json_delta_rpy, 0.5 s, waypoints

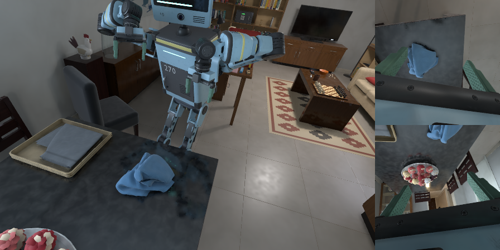R 479 30 1309, 49 42 -77, -64 77 1, 110. L 347 331 1186, 0 0 -100, 0 100 0, 110. Base. Camera 1038 737 1610, -67 -43 -60, -60 80 10

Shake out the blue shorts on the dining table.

{"right": {"position": {"x": -1.1, "y": 1.0, "z": 0.5}, "rotation": {"roll": 0.0, "pitch": -0.1, "yaw": 0.0}}, "left": {"position": {"x": -0.7, "y": 0.9, "z": 0.4}}, "base": {"forward": 69.9, "left": -10.0, "turn_left": 11.7}}
